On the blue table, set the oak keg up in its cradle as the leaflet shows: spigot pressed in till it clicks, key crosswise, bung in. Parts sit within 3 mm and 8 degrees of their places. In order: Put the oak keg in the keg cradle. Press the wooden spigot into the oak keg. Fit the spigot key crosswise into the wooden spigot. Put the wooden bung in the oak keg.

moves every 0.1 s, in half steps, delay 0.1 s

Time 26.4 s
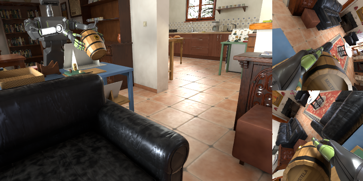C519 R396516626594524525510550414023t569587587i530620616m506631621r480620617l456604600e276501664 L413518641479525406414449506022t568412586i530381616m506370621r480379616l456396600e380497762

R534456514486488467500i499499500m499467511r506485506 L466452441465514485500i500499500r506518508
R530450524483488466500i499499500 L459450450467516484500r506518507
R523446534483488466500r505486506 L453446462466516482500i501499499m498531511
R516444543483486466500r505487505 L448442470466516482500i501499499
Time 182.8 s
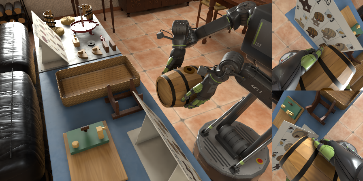C542 R544645433524548416463585538023t569588587i531622614m505631621r480622615l456603600e571643521 L552645417456549575498416554023t568412587i531378614m506370621r480377616l456397600e637630367

B499485500
B499485500
Lt499502503 B500485500
B500484499
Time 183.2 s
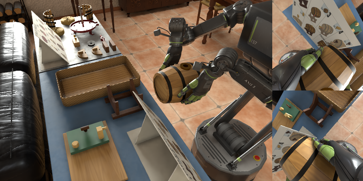C542 R542644440524548416463585538023t569588587i531622614m505631621r480622615l456603600e569643527 L550645424456549575499416554023t568412586i531378614m506370621r480378615l456397600e634630373

B500484499
Rl506485507 B500484499
B500483500
Rt501498501 Lr501504502 B500483500
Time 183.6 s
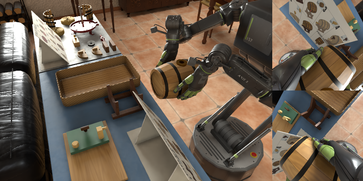C542 R539645446524548416463585538023t568588587i531622614m505631621r480623615l456604600e566643534 L547645431456549575499416554023t568412587i531378614m506370621r480378615l456396600e631630380

B500483499
Rl507484507 B500483499
Lt499502503 B500482499
B500483499
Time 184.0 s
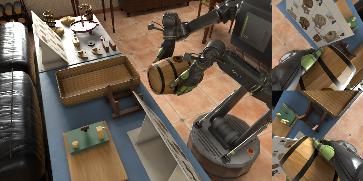C542 R536645454523548416463585538023t568588586i531622614m505631621r480623615l456604600e563643542 L544645438456549575499416554023t568412587i531378614m506370621r480378615l456396600e628630387

Lt500503503i497515506 B500483500
Rl506484506 Lr500504503l501504502 B500484500
B500484499
B500484499
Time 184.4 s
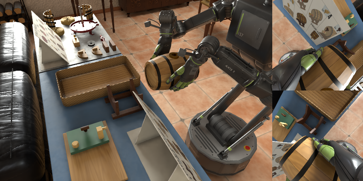C542 R533645461523548415463585538023t569588586i531622614m505631621r480623615l456604600e560643548 L541645445456549575499416554023t568412587i531379614m506370621r480378616l456397600e625630394

B500485500
B500486500
Li497514507 B500486499
B500487499
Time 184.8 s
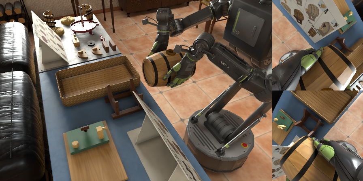C542 R530645467523548415463585538023t569588586i531622614m505631621r480623615l456603600e558643555 L538645451457549576499416554023t568412587i531379614m506370621r480378616l456397600e622630400

Lr500504501 B500487500
B500488500
Rt501498502 Lr500503501 B500489500
B500491499
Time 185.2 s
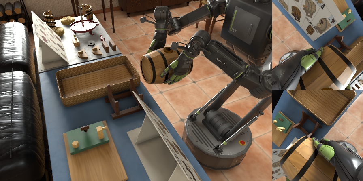C542 R528645472523548415463585538023t569588586i531622614m505631621r480623615l456603600e556643560 L536645456457549576499416554023t568412587i531378615m506370621r480378615l456397600e620630405

Lt499502503 B500491499
Ll501503502 B500492500
Li496514506 B500493500
Rl506484507 Lr500503502 B500495500
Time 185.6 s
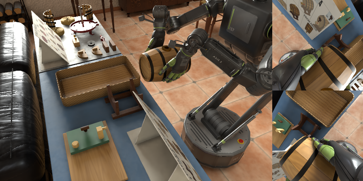C542 R526645476523548415463585538023t569588587i531622614m505631621r480623615l456603600e554643563 L534645460457549576499416554023t568412587i531378615m506370621r480378615l456396600e619630408

B500496500
Li497514506 B500497500
B500497500
hold
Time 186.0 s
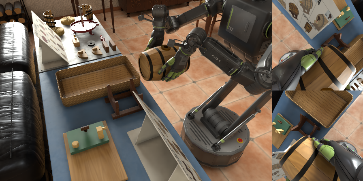C542 R526645477523548415463585538023t569588587i531622614m505631621r480623615l456604600e554644564 L534645461457549576499416554023t568412587i531378614m506370621r480377616l456396600e618630409

Ri499497502 Lr501504502
hold
Ll501504501 B502499500
B503498500
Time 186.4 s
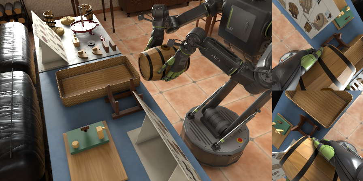C542 R526644477523548415463585538023t569588587i531622615m505631621r480623615l456604600e553644565 L534645461457549576499416554023t568412587i531378614m506370621r480378616l456396600e618630410

B504498500
B505498500
Ll501504502 B506497500
B506496500
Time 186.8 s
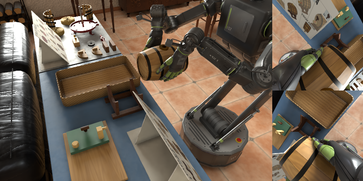C542 R523645477523548415463585538023t569588587i531622615m505631621r480623615l456604600e551643565 L531645461457549576499416554023t568412587i531378614m506370621r480378616l456397600e615630410

B506496500
B507496500
Ll501504503 B508496500
B508495500
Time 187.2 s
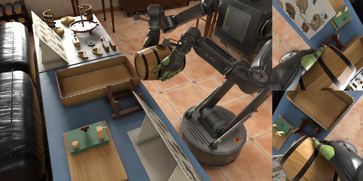C542 R520644478523548415463585538023t569588587i531622615m505631621r480623615l456604600e547643565 L528645462457549576499416554023t568412587i531378614m506370621r480378616l456397600e612630410

Rt500498502 B509495500
Rl506483506 Lt499502503 B509495500
Ll500504502 B509495499
B509495500
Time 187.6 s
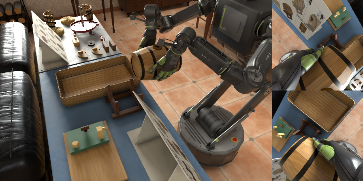C542 R515645478523548415463585538023t568587587i531622615m505631621r480622615l456603600e543643566 L523645463457549576499416554023t568412587i531378614m506370621r480378616l456397600e607630411

B509495500
Li497514506r500503502 B509495500
Ri500498501l506484506 B509495500
B508495500
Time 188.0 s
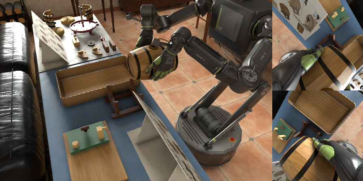C542 R510645479523548415463585538024t568587587i531622615m505631621r480622615l456603600e538643566 L518645463457549576499416554023t568412587i531378614m506370621r480378616l456397600e603630411

Ll501503502 B508495500
Rl506485507 B507496500
B507496500
B506496500
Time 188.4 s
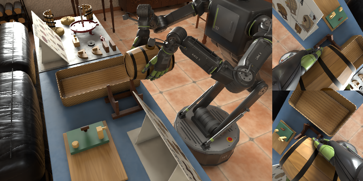C542 R507645479523548415463585538023t568588587i531622615m505631621r480623615l456604600e535644567 L515645464457549576499416554023t568412587i531378614m506370621r480377616l456396600e599630412

Lr501504502l501504502 B505497500
B505498500
Lt500503503 B504498500
Rt501498501 B503498500
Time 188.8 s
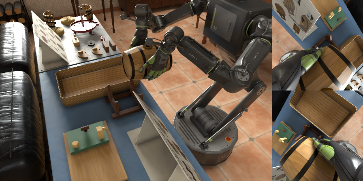C542 R504645480523548415463585538023t568588587i531622615m505631621r480623615l456604600e532643567 L512645464457549576499416554023t568412587i531378614m506370621r480378616l456396600e596630412

hold
Rl506484507 B501499500
Rt501499502i501497501 Ll501504501
Rr500499501 B502499500
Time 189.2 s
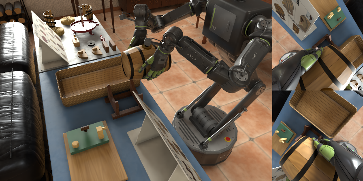C542 R504645480523548415463585538023t568588586i531622614m505631621r480623615l456604600e531643567 L512645464457549576499416554023t568412587i531378614m506370621r480378616l456397600e596630412

Rl506483506 Lt499502503 B503499500
Ri500497501 B504498500
Rt499499501l507483506 Li498514506 B506497500
Lt498501503 B507496500
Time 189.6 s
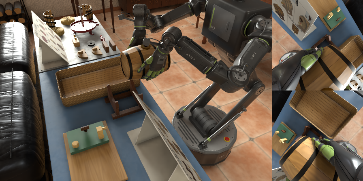C542 R502645480523548415463585538023t569588587i531621614m505631621r480622616l456603600e529643567 L510645464457549576499416554023t568412587i531379614m506370621r480378616l456397600e594630412

Rt500498502l507484506 Ll501503502 B507496500
B508495500
Ri500498502 B509495500
Rl506485507 B509495500
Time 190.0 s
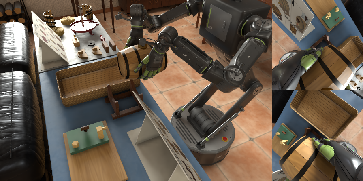C542 R498644481523548415463585538023t569588587i531621614m505631621r480622616l456603600e525643568 L505645465457549576499416554023t568412587i531379614m506370621r480378616l456397600e589630413

Ri499498502 B508495500
Rr500500499 Li497514507l501503503 B507496500
B507497500
B506497500
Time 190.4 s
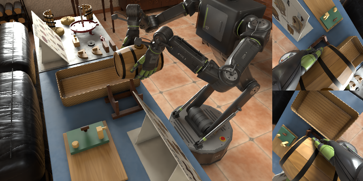C542 R494645481523548415463585538023t568588587i531622615m505631621r480623615l456604600e521644568 L501645465457549576499416554023t568412587i531378615m506370621r480377616l456396600e586630413

Rr500500501 Lt499502503 B504497500
Li497514506l501504501 B503498500
Rt501497502 Lr500504502
Ll501504501
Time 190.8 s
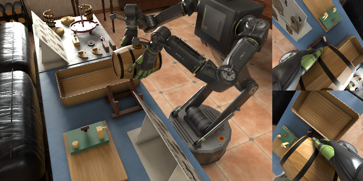C542 R492645481523548415463585538023t568588587i531622615m505631621r480623616l456604600e520644569 L500645466457549576499416554023t568412587i531378615m506370621r480377616l456396600e584630414

Rl507483507 Li497514506
Lt499502503
hold
Ri499497501 Lt500503503
hold
Ll501504502
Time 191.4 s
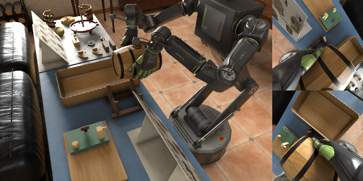C542 R492645481523548415464585538023t568587587i531621614m505631621r480623616l456603600e520643569 L500645465457549576499416554023t568412587i531378615m506370621r480378616l456397600e584630414

Rl507483506
Lr500504501
hold
R508490482t501498502l506484506 L498492523l500504503
R503492479 L494494521r500503502
R498496473493500498500i500498501l506485506 L487496516
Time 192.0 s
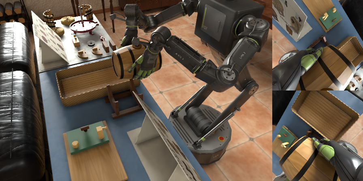C542 R491645481523548415463585538023t569587587i531621614m505631621r480623616l456603600e520643568 L499645465457549576499416554023t568412587i531378615m506370621r480378615l456396600e584630414

R488498465 L479500510508504501500
R482500458495500497500 L470504505508504501500i497514506l501504502
R475504453495500497500 L463508500508504501500
R471506448495500497500 L459508496509504498500
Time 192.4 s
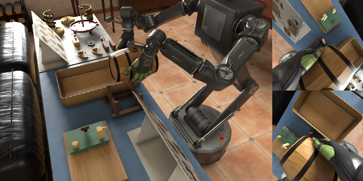C542 R486647476524548416465585539023t569588587i531622614m505631621r480623616l456603600e519641564 L493648460458549576497415553023t568412587i531378614m506370621r480378615l456396600e582630416

R470508447495500497500 L458508497t501504504
R473508450495500497500 L460510500508504501500
R481512453495500497500e500474460 L467514505508502501500l501504501
R489514459i499498502l506484507e500480469 L474516512r500503503
